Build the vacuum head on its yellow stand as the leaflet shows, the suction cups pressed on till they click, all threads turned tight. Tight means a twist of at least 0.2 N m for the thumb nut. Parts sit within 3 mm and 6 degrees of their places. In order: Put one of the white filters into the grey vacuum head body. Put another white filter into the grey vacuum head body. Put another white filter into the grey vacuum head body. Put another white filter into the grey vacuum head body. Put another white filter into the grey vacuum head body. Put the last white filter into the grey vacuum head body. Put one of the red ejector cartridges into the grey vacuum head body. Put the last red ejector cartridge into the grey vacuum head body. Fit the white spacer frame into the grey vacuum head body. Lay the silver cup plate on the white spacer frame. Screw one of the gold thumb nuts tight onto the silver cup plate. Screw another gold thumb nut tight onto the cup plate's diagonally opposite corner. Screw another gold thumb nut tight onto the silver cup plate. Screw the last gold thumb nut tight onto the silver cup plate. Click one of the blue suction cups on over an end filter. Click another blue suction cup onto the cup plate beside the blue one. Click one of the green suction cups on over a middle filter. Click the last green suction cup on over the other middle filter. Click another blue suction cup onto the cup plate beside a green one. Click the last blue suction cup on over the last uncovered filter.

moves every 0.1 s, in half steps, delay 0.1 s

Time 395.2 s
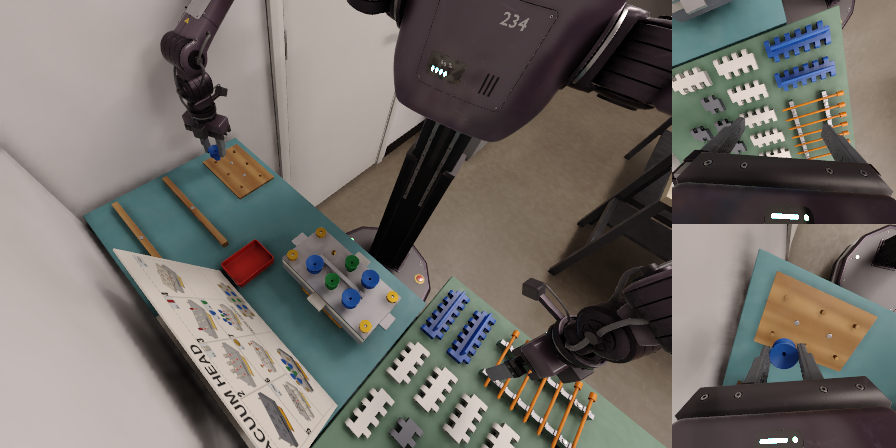C556 R427667421500600500596500471038e463550466 L597642278500600500592500540110e660541299

R578480427500496500500
R578480427500496500500
R579480429500496500500
R579480431500496500500
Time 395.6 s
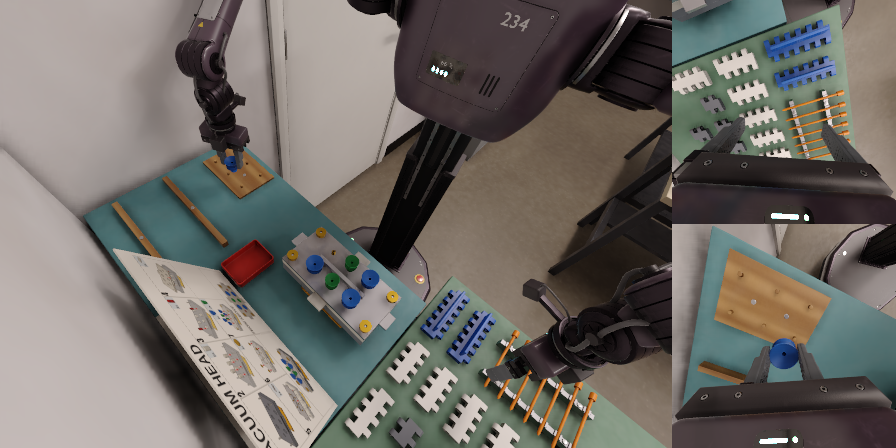C556 R444663405500600500597500474038e462550464 L597642277500600500592500540110e660541299

R579480431500496500500
R577480430499496498500
R577480430499496498500
R579480429500496500500e465506421
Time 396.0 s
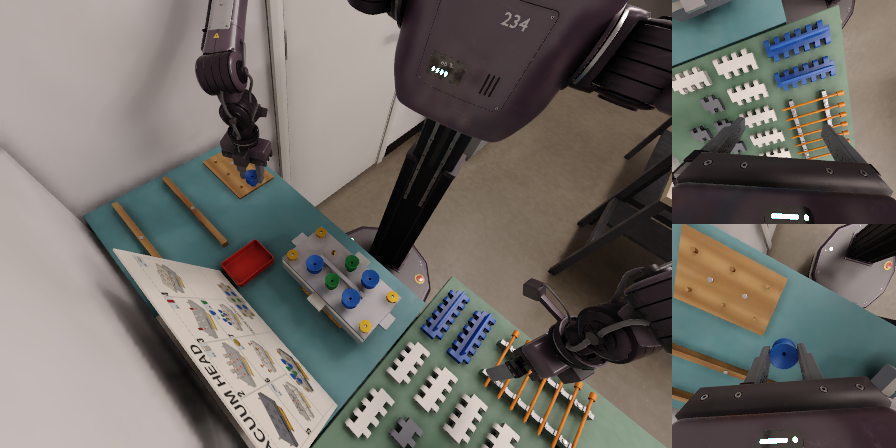C556 R461659389500600500597500477038e456552455 L597642277500600500592500540110e660541299

R579480431500496500500e465500410
R577480430500496500500
R577480430500496500500
R579480431499494498500
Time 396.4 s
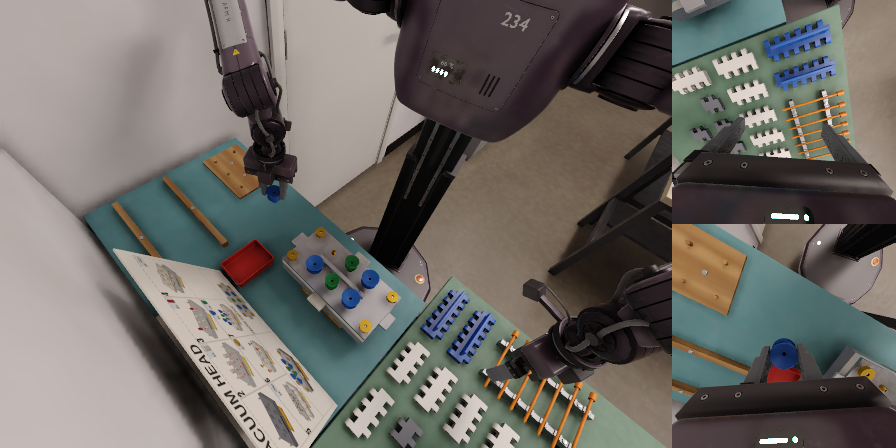C556 R478654373500600500598501480038e449553436 L597642277500600500592500540110e660541299

R577480430
R577480430500496500500
R577480432500496500500e517504381
R577480432500496500500e526494382
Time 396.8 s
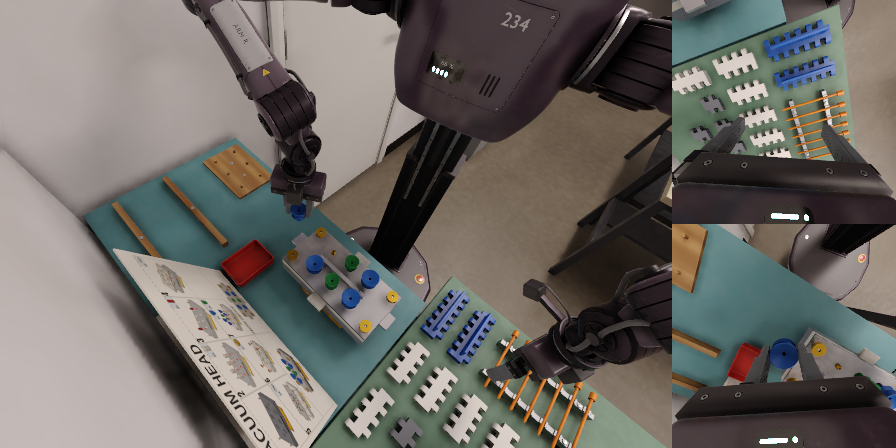C556 R495650358500600500599500484038e449554412 L597642277500600500592500540110e660541299

R572480434500496500500e532476388
R566484440497496499500e538480405
R554492451497496499500
R543502465
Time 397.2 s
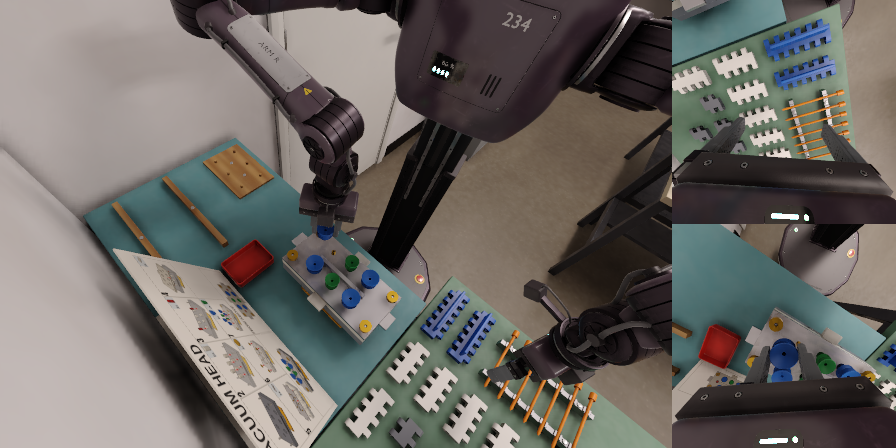C556 R510647343500600500599500486038e455551388 L597642277500600500592500540110e660541299

R525512480
R510520492
R502518499
R499514503
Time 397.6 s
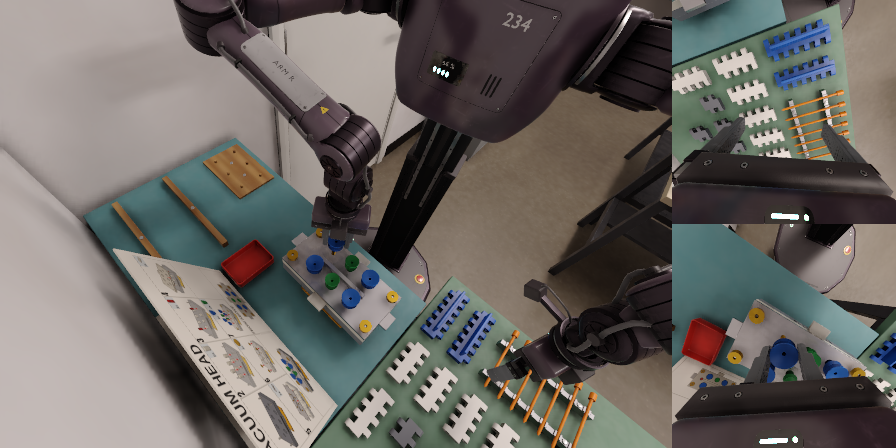C556 R515650339500600500599500487038e460554380 L597642277500600500592500540110e660541299

R499508503
hold
hold
hold
hold
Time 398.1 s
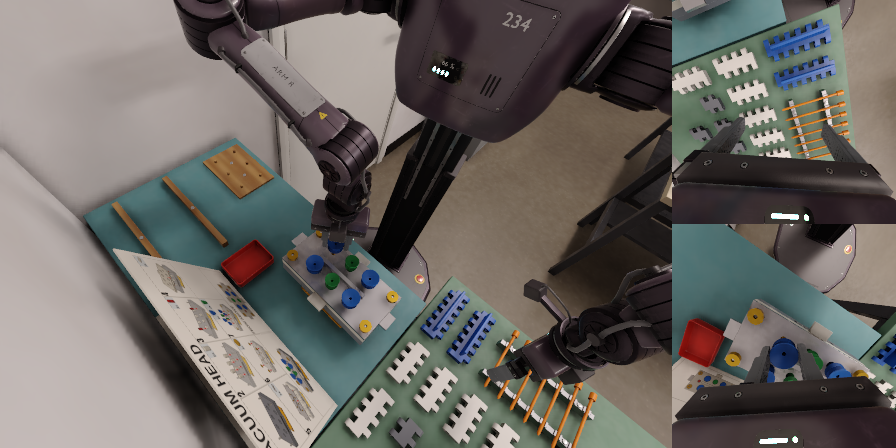C556 R515651339500600500599500487038e460555380 L597642277500600500592500540110e661541300

hold
R498498505
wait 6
R499502503
R499506504
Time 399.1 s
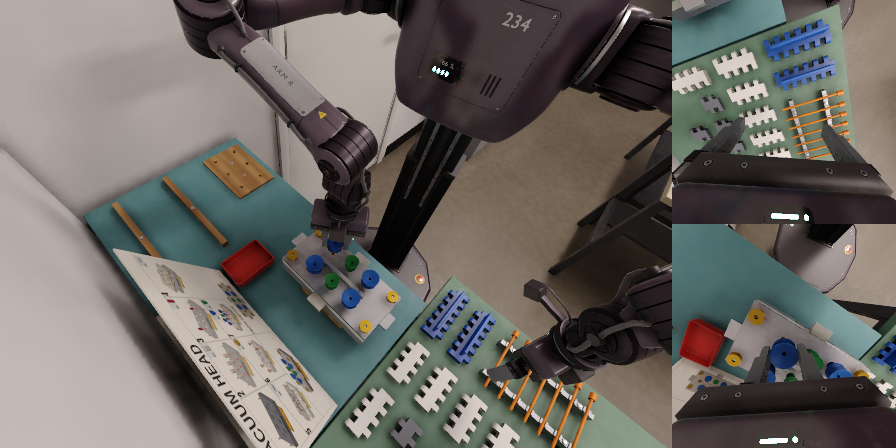C556 R515651339500600500599500487038e460555380 L597642277500600500592500540110e660541300

R499508504
R499508503
R499508503
R499508504
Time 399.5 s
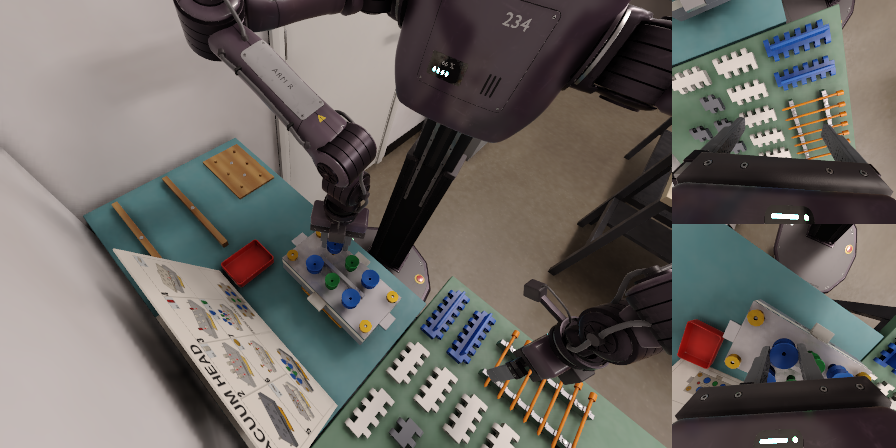C556 R514653339500600500599500487038e460556380 L597642277500600500592500540110e660541300

R501508504
R501508502
R499508503
R499508503
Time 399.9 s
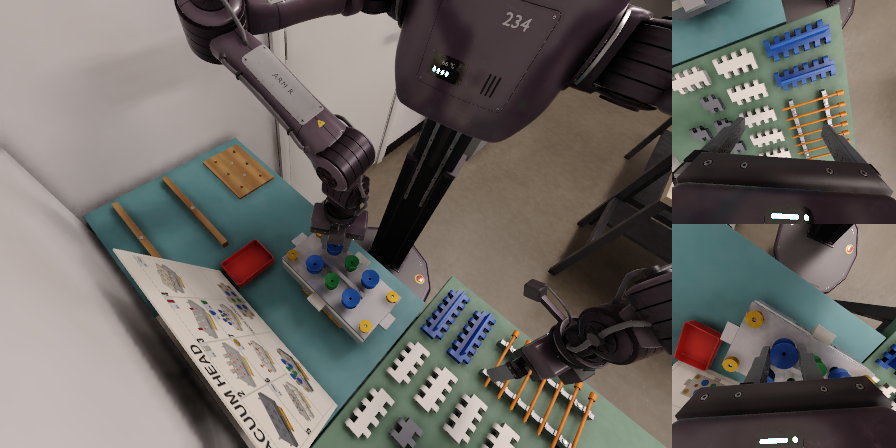C556 R515655339500600500599500487038e460557380 L597642277500600500592500540110e660541300

R499506503
hold
R499500503
hold
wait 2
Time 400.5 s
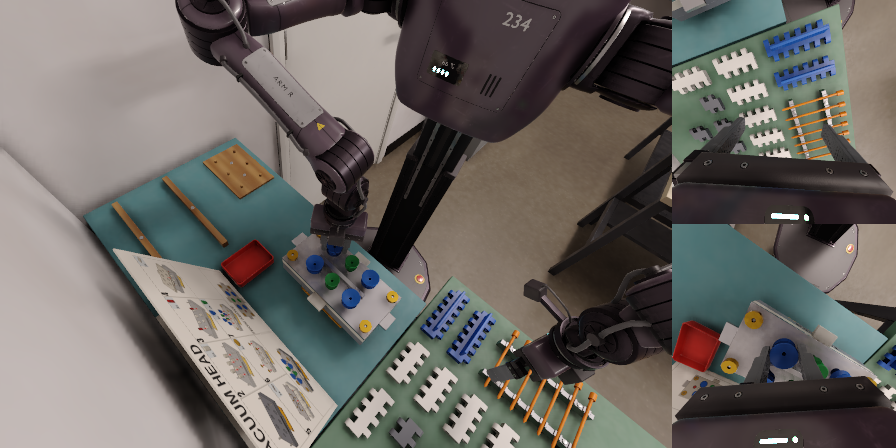C556 R515656339500600500599500487038e460558380 L597642277500600500592500540110e660541299

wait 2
R501502502
R501506502
R499510503
R499512503500500500500
hold
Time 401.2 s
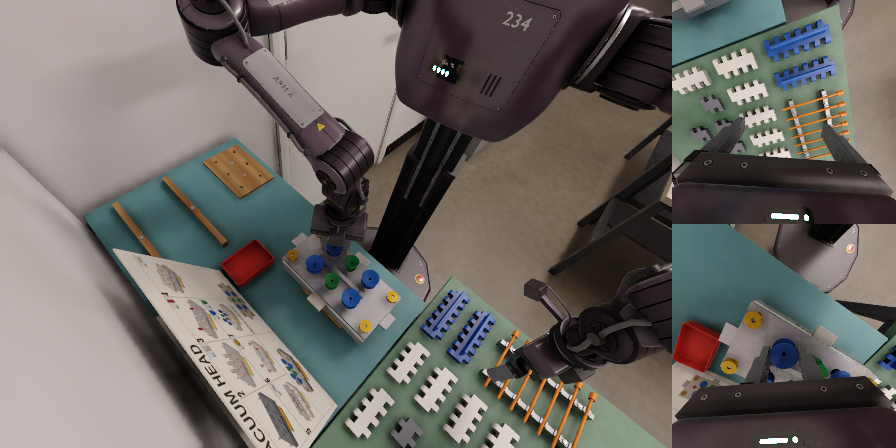C556 R515656339500600500599500487038e460558380 L597642277500600500592500540110e660541299

hold
R499506503
R499502503
R499498503
R499494503
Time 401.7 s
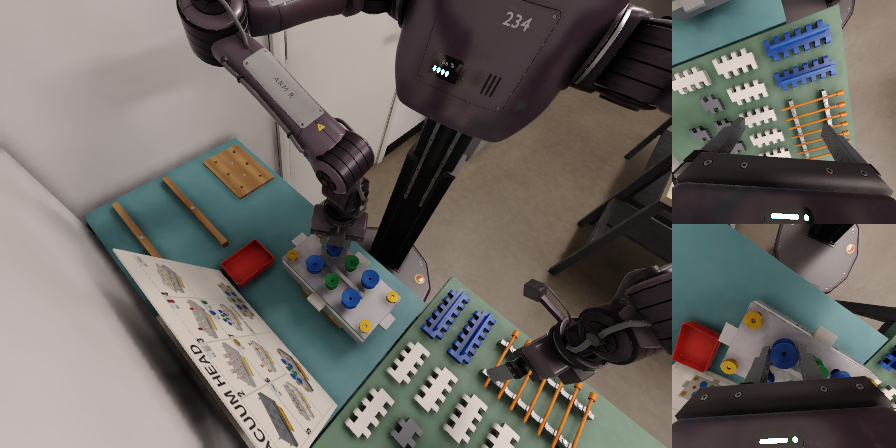C556 R515656339500600500599500487038e460558380 L597642277500600500592500540110e660541299

hold
hold
R499498504
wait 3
R499498503
hold
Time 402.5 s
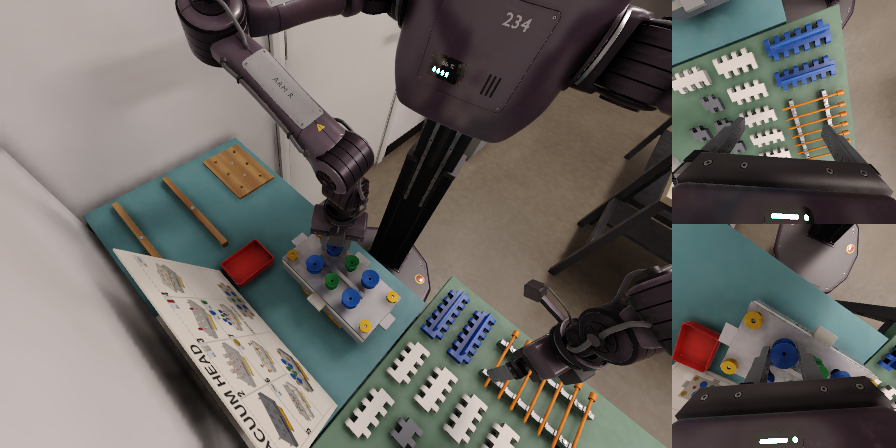C556 R515656339500600500599500487038e460558380 L597642277500600500592500540110e661541300

hold
hold
R499498503500500500510
hold
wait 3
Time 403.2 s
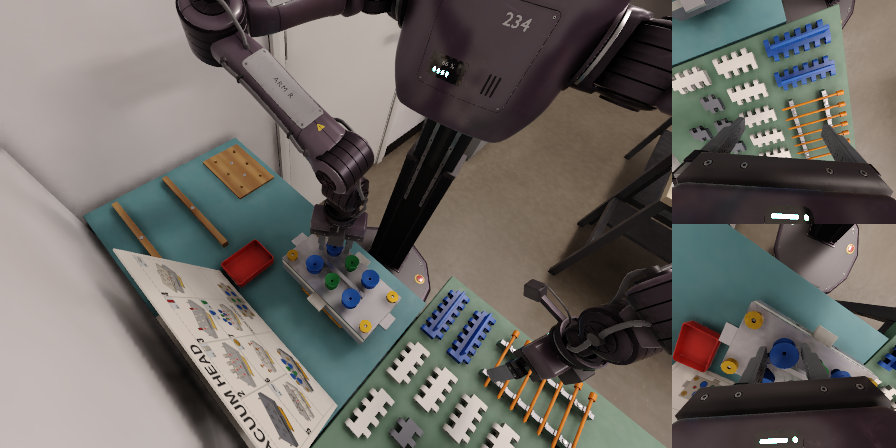C556 R514656339500600500599500487048e460558380 L597642277500600500592500540110e660541299

hold
R501496504
R501484502
R501466502
R501440502e497460499
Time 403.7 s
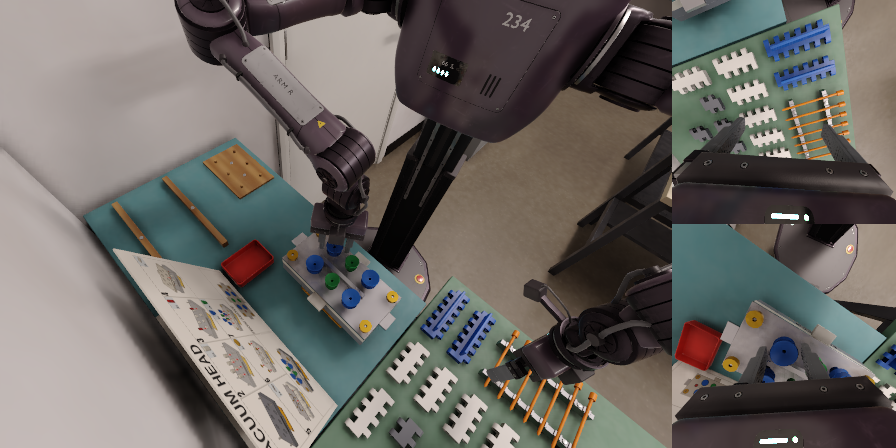C556 R515654339500600500599500487048e460557380 L597642277500600500592500540110e660541299

R504418501500500500540e502428493 Le492498496
R512404498500500500540e510408488
R518400496500500500540e517402489
R519404493500500500540e519408495
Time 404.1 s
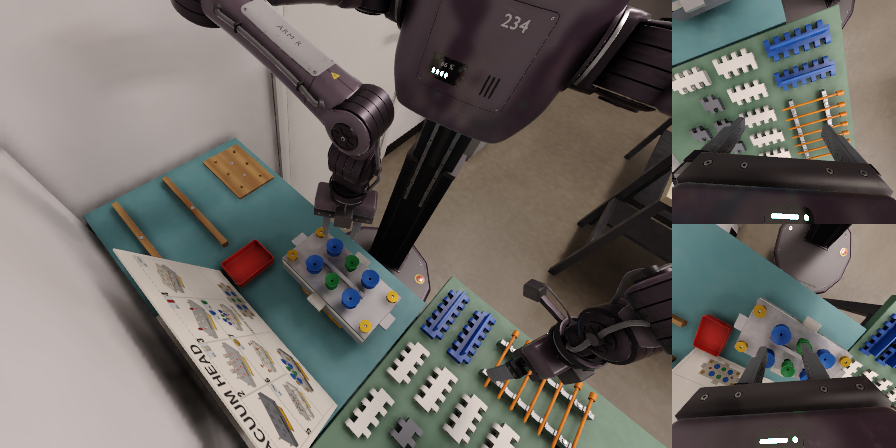C556 R516635338500600499599500487048e460543379 L597642277500600500592500540110e660540300

R517416494502500499540e525418497
R514432497502500499540e520438501
R510448498500500500527e512462504
R506466500e511478500
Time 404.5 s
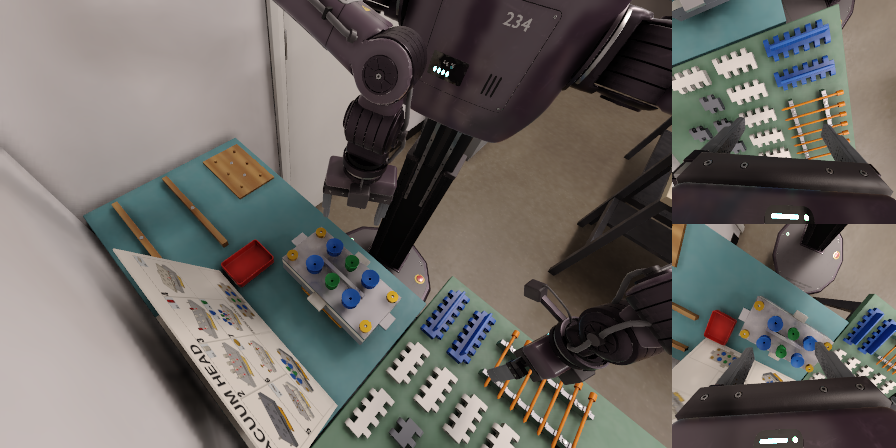C556 R520619337500600500599500487088e465525379 L598642277500600500592500540110e660540299

R503480501e509480501
R501490502
hold
hold
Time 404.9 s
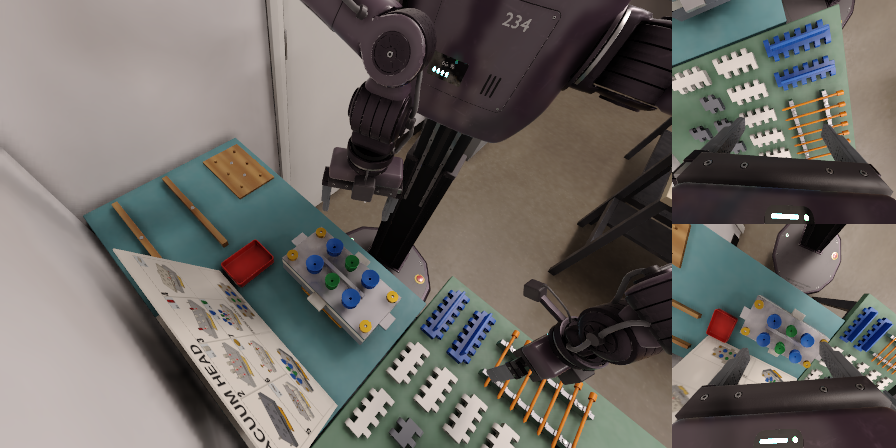C556 R521615336500600500599500487100e466521380 L597642277500600500592500540110e660540299

hold
hold
hold
hold
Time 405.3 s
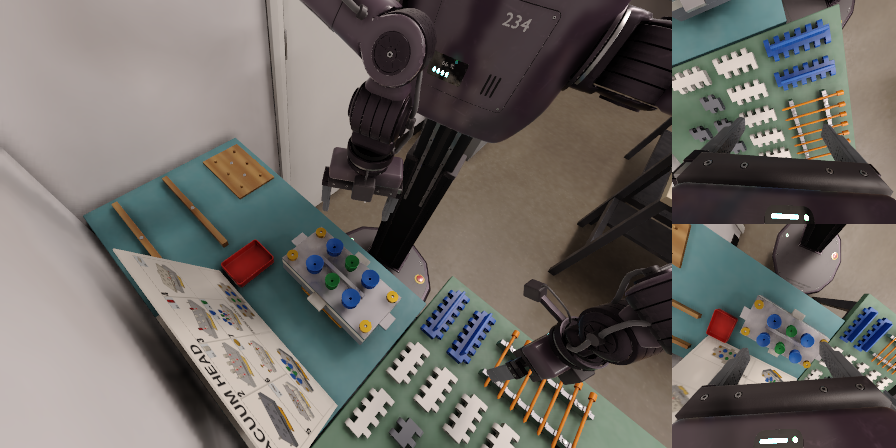C556 R521615336500600500599500487100e466521380 L597642277500600500592500540110e660540299

hold
hold
hold
hold
